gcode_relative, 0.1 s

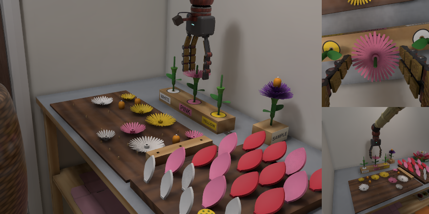R 803 -136 153, 0 0 -100, 43 90 0, 87. Camera -208 -734 489, 75 55 -37, 60 -80 3

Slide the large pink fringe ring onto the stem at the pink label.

G91 G1 X0.0 Y0.0 Z0.0 A0.0 B0.0 C0.0 S109.5
